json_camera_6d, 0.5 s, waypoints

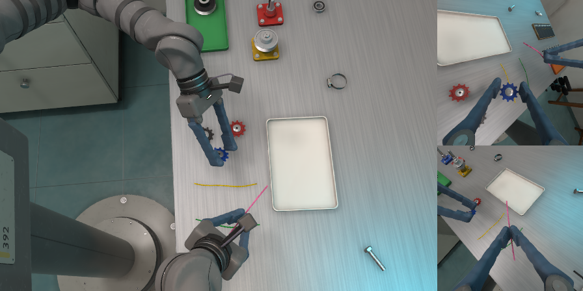R 46 149 838, 36 -22 90, 78 60 -17, 0. L 9 15 912, 34 82 47, -52 57 -63, 43. Camera 959, -5 -32 -94
{"right": {"position": [0.046, 0.149, 0.838], "rotation": [0.502, -0.771, -0.392, 0.785, 0.596, -0.168], "gripper": 0.000}, "left": {"position": [0.009, 0.015, 0.912], "rotation": [0.782, 0.031, -0.623, -0.524, 0.575, -0.629], "gripper": 0.043}}

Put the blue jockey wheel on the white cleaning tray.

{"right": {"position": [0.059, 0.135, 0.834], "rotation": [0.340, -0.847, -0.408, 0.899, 0.420, -0.124], "gripper": 0.000}, "left": {"position": [0.018, -0.002, 0.890], "rotation": [0.889, -0.265, -0.373, -0.254, 0.393, -0.884], "gripper": 0.038}}
